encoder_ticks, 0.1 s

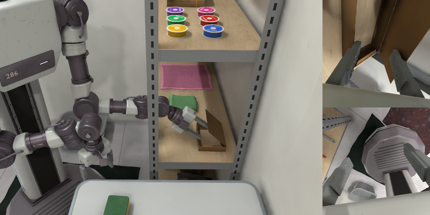R joints 6 -4 -54 100 11 -107 44, 309 69 29, 0 0 -100, 0 -100 0, 104. L joints 7 -10 51 94 -9 -35 80, 493 501 56, 70 48 -53, 41 35 85, 57. Torso joints 649. Camera 963 -310 872, -53 60 -60, 74 67 1
2120,2008,1431,3182,2170,836,2548,104,2126,1936,2627,3118,1946,1646,2959,57,649

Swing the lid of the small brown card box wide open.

2120,2008,1431,3182,2170,836,2548,104,2127,1952,2637,3128,1902,1611,2993,64,649
